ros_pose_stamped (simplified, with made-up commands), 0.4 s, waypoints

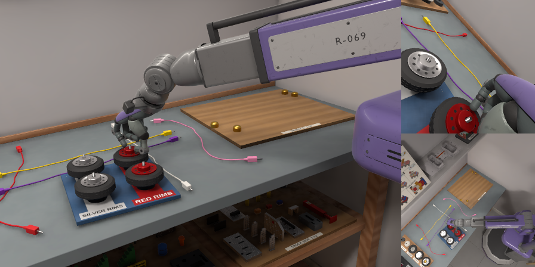R 630 336 55, 1 1 -100, 97 23 1, 16, tips 17 23 104, 17 72 105, 7 35 84, -9 31 75, -18 31 65. Base. Camera -196 693 447, 77 -52 -37, -57 -82 -3
pose: {position: {x: 0.6295, y: 0.3360, z: 0.0549}, orientation: {x: -0.619, y: -0.785, z: -0.007, w: 0.001}}
gripper: {position: 0.0157}
thumb: {thumb_x: 0.0167, thumb_y: 0.0229, thumb_z: 0.1044}
index: {index_x: 0.0174, index_y: 0.0721, index_z: 0.1053}
middle: {middle_x: 0.0067, middle_y: 0.0351, middle_z: 0.0840}
ring: {ring_x: -0.0087, ring_y: 0.0308, ring_z: 0.0745}
little: {little_x: -0.0178, little_y: 0.0312, little_z: 0.0653}
base: {forward: 0.0000, left: 0.0000, turn_left: 0.000}

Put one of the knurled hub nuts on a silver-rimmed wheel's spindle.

pose: {position: {x: 0.6295, y: 0.3358, z: 0.0941}, orientation: {x: -0.619, y: -0.785, z: 0.000, w: 0.002}}
thumb: {thumb_x: 0.0169, thumb_y: 0.0226, thumb_z: 0.1044}
index: {index_x: 0.0173, index_y: 0.0723, index_z: 0.1053}
middle: {middle_x: 0.0067, middle_y: 0.0358, middle_z: 0.0857}
ring: {ring_x: -0.0087, ring_y: 0.0310, ring_z: 0.0775}
little: {little_x: -0.0180, little_y: 0.0325, little_z: 0.0706}
